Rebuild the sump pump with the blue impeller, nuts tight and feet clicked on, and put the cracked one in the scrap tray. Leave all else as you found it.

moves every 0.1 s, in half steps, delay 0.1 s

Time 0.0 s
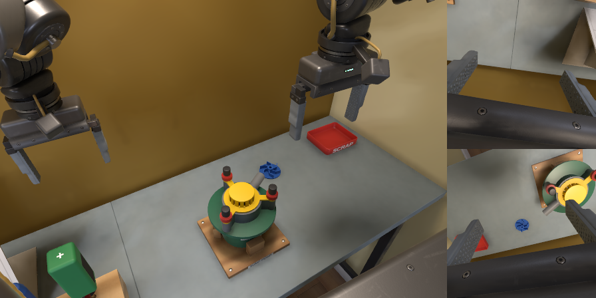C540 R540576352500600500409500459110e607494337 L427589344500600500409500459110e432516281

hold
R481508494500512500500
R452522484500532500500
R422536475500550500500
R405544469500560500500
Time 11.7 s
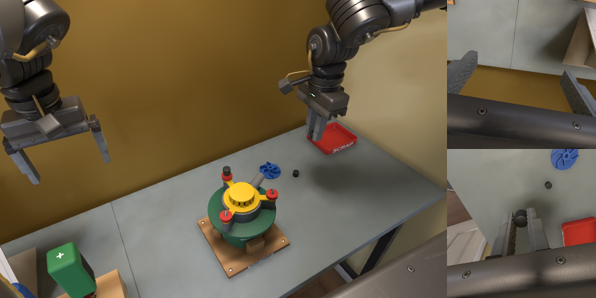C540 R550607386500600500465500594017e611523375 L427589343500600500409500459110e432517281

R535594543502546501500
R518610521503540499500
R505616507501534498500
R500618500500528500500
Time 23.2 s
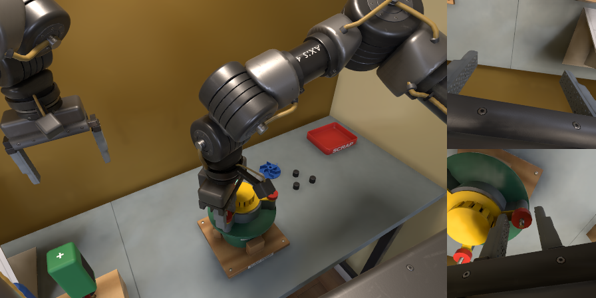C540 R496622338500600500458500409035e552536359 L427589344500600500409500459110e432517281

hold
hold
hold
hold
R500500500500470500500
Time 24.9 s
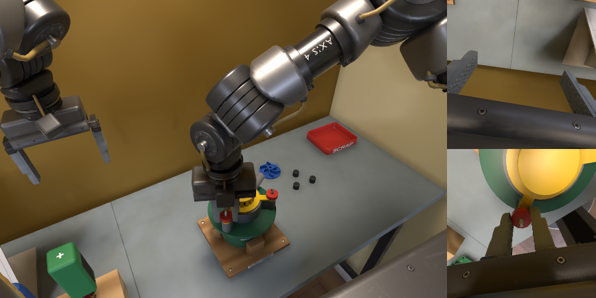C540 R496622338500600500599500516025e554523348 L427589344500600500409500459110e432516281

R499500502502370501500e503502504
R499500502500372500500
R499500502500372500500e500500500
R499500502499374502500e501504507
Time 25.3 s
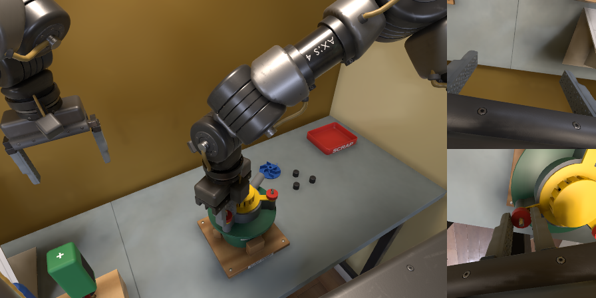C540 R496621338500600500551500586025e554522346 L427589344500600500409500459110e432517281

R500500500499372502500e502502505
R500500500499372502500e502500501
R498500499500372500500e500500500
R498500499500372500500e500500500
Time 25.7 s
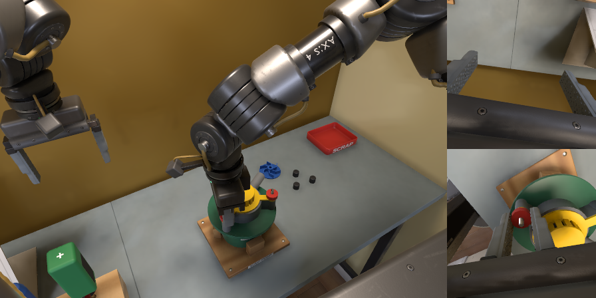C540 R496621338500600500467500595025e554521346 L427589344500600500409500459110e432516281

R498500499500370500500e500502504
R498500499500372500500e502500501
R499500497500372500500e502500501
R501500498500372500500e500500500
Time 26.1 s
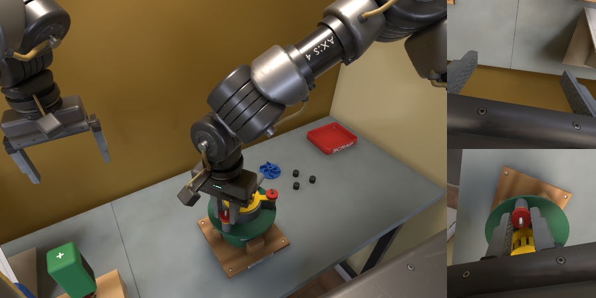C540 R496621338500600500407500536025e554522346 L427589344500600500409500459110e432516281

R501500498500370500500e500498500
R501500498500402500500
R501500498500448500500e501502503
hold
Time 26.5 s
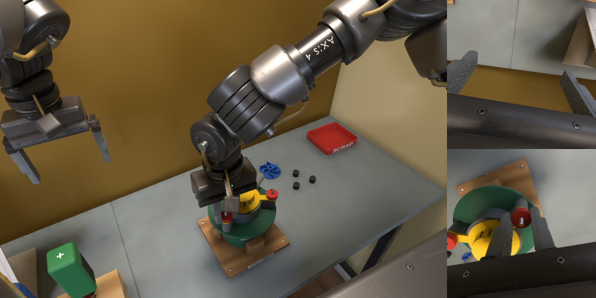C540 R496621338500600500410500457025e554521346 L427589344500600500409500459110e432516281

hold
hold
R501500498500548500510
R501500498499596502507
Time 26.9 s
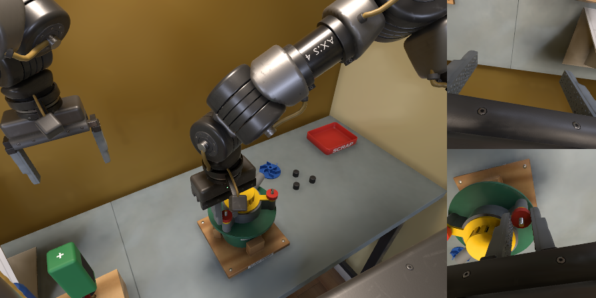C540 R496621338500600501413500451025e554522346 L427589344500600500409500459110e432516281

R500500500499628502500
R501500503500630500500
R502500501498628499500
R500500500500628500500
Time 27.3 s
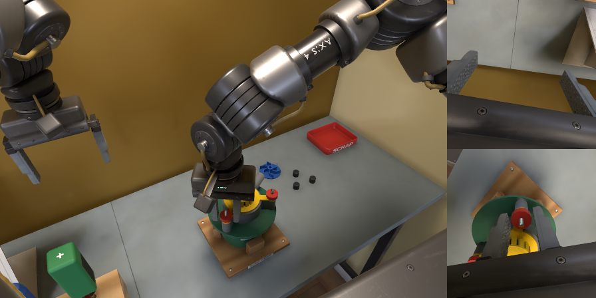C540 R496621338500600500403500522032e554526351 L427589344500600500409500459110e432516281

R500500500500628500500
R500500500500628500500
R500500500500626500500e497522514
R500500500500626500500
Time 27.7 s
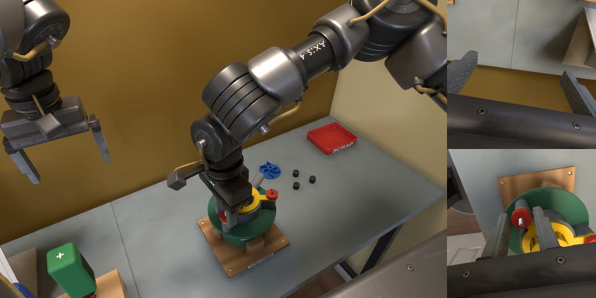C540 R496621338500600500445500584032e553532356 L427589344500600500409500459110e432516281

R501500498500626500500
R501500498500630500500e497508505
R500500500500630500500
R500500500500628500500e498494495
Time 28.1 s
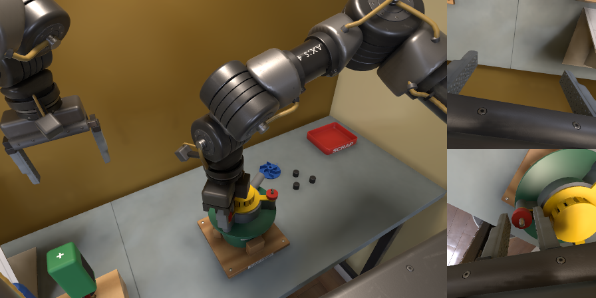C540 R496622338500600500539500592032e553536359 L427589344500600500409500459110e432516281

R501500498500628500500
R502498501500628500500e501492494
R500500500498626499500e500500500
R500500500500628500500e500494496
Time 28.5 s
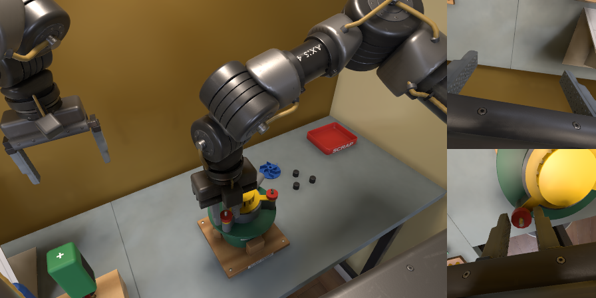C540 R496621338500600500591500540032e553536359 L427589344500600500409500459110e432517281

R501500498500628500500e497502501
R500500500500628500500e501496498
R500498500498628499500
R502500501498628499500e501498498
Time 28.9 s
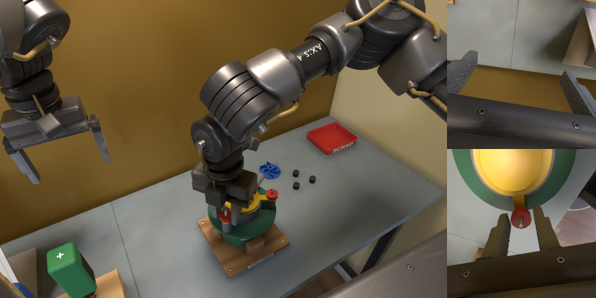C540 R496621338500600500585500447032e553535358 L427589344500600500409500459110e432516281

R500500500500628500500
R502500501500628500500e500494496
R501500498500628500500
R502498501500620500500
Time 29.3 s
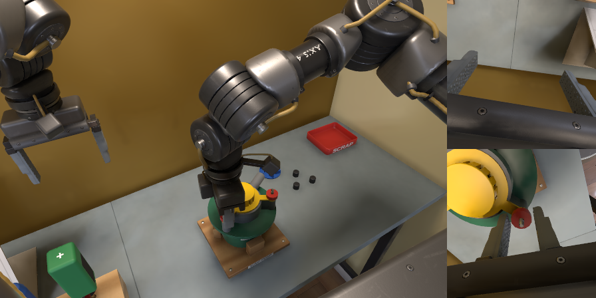C540 R496622338500600500514500401032e552536359 L427589344500600500409500459110e432517281

R500500500500580500500e498514508
R499500502500534500500
hold
R501498498500500500500
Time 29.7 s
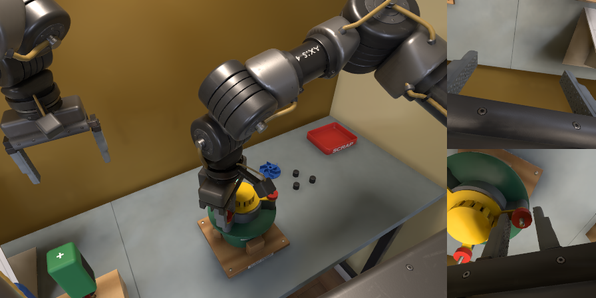C540 R496622338500600500458500409032e552537360 L427589344500600500409500459110e432517281

hold
hold
R500500500500452500469
R500500500500404500500
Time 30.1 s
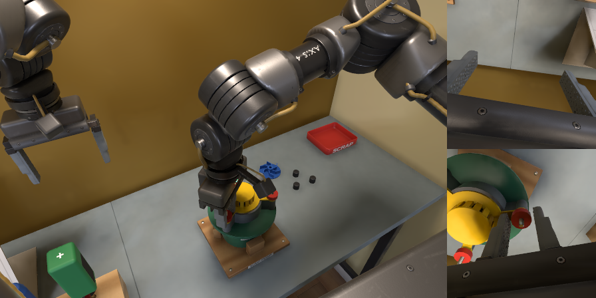C540 R496621338500600500458500409032e552537360 L427589344500600500409500459110e432517281

R500500500500376500500e504472484
R500500500500372500500
R500500500500372500500
R500500500500372500500e505472480
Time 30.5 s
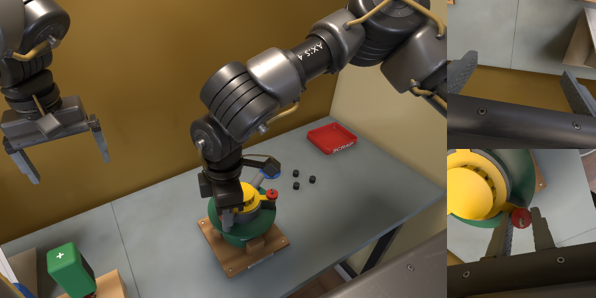C540 R496621338500600500529500404025e553533357 L427589343500600500409500459110e432516281

R500500500500370500500
R500500500500372500500
R500500500500372500500e505472475
R500500500500372500500
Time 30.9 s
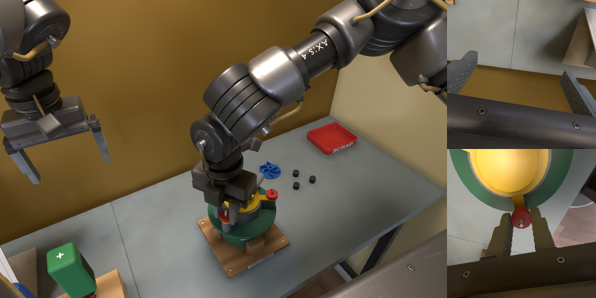C540 R496621338500600500592500461025e553528353 L427589343500600500409500459110e432516281

R500500500500372500500
R500500500500372500500
R500500500500372500500
R500500500500374500500e501488487
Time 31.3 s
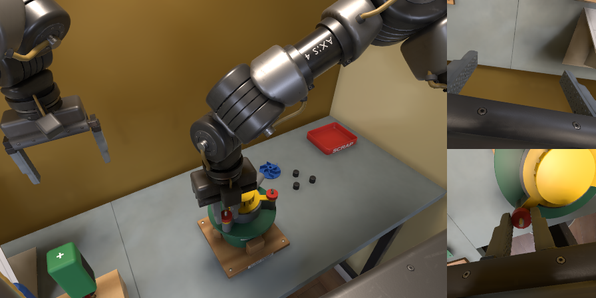C540 R496621338500600500589500546025e554523348 L427589344500600500409500459110e432516281

R500500500500372500500e501498498
R500500500500372500500e502500501
R500500500500372500500e502500501
R500500500499372502500e502500501
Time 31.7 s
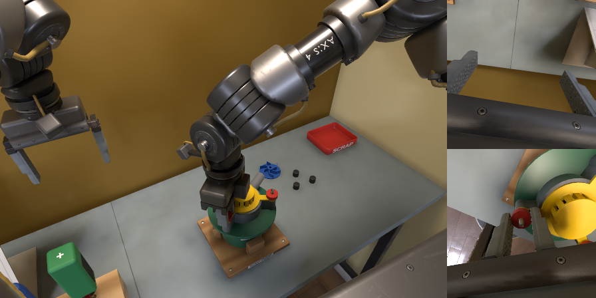C540 R496621338500600500524500597025e554522346 L427589344500600500409500459110e432517281

R500500500499372502500e502498501
R500500500500372500500e501500503
R500500500500370500500e500502504
R500500500500370500500e502500501
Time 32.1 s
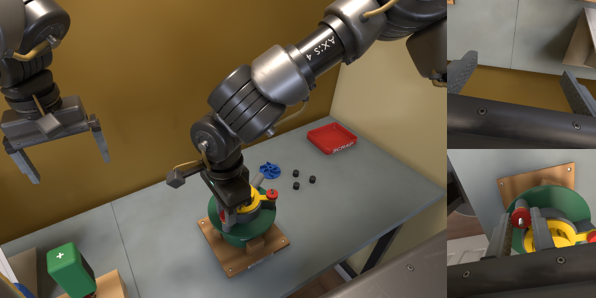C540 R496621338500600500441500581025e554521346 L427589344500600500409500459110e432516281

R500500500500370500500e502500501
R500500500500370500500e502500501
R500500500500372500500e501500503
R500500500500382500500e500498500
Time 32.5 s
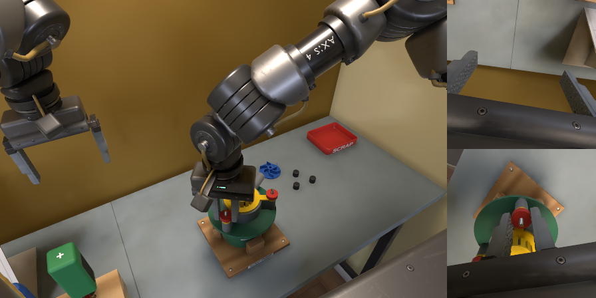C540 R496621338500600500400500506025e554522346 L427589344500600500409500459110e432517281

R500500500500420500500
R501500498500464500500
hold
hold
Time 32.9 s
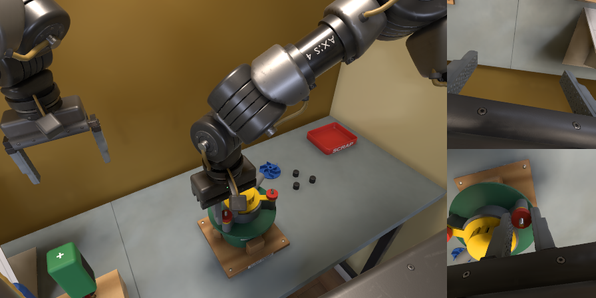C540 R496621338500600500413500452025e554521346 L427589344500600500409500459110e432516281

hold
R500500500500548500510
R500500500500596500506
R500500500500626500500
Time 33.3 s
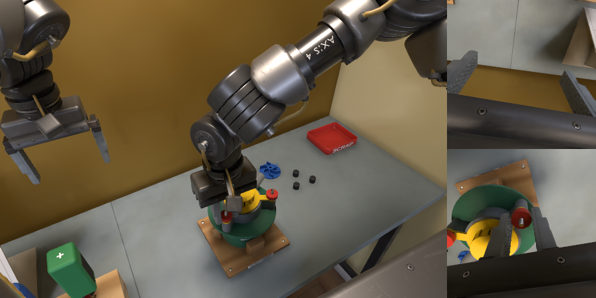C540 R496621338500600500405500469034e554522346 L427589344500600500409500459110e432516281

R502500501500628500500
R502500501500630500500
R500500500500630500500
R500500500500628500500
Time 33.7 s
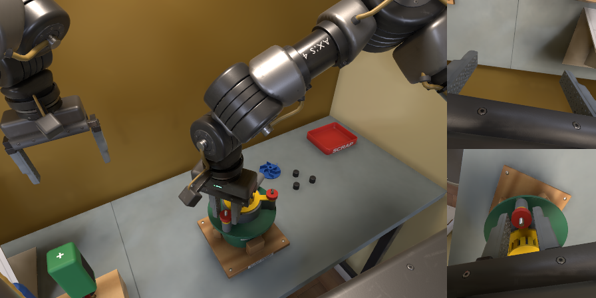C540 R496621338500600500415500553031e554527352 L427589344500600500409500459110e432516281

R500500500500626500500
R501500498500626500500
R501500498500628500500
R500500500500628500500e498520512
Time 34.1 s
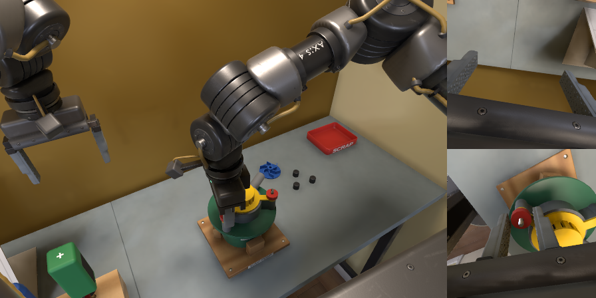C540 R496621338500600500485500599031e553532357 L427589344500600500409500459110e432516281

R500500500500628500500e499506502
R500500500500628500500
R501500498500628500500e499498497
R500500500500628500500
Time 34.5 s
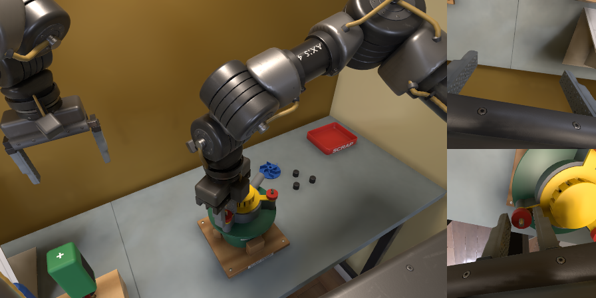C540 R496621338500600500566500575031e553535359 L427589344500600500409500459110e432517281

R502500501501628498500e498492495
R500500500500628500500e500500500
R500500500500628500500e500492496
R501500498500628500500
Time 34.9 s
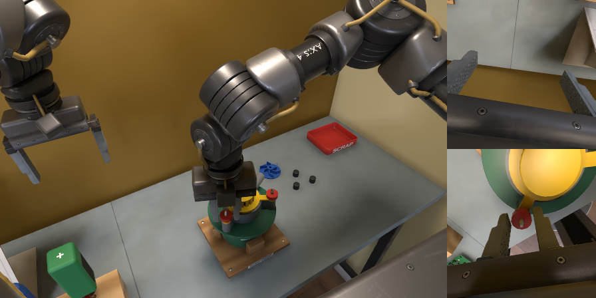C540 R496621338500600500600500498031e553535358 L427589344500600500409500459110e432516281

R502498501500628500500e501496498
R500500500500628500500e500502500
R500500500500626500500e502494497
R501500498498628499500e499502502
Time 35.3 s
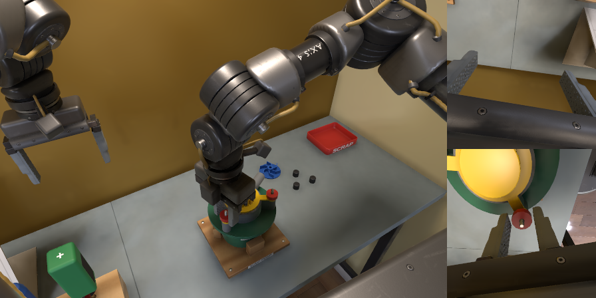C540 R496621338500600500563500423031e553535358 L427589344500600500409500459110e432517281

R502500501500630500500e501496498
R500500500500628500500
R500500500500620500500e498514508
R500498500500578500500
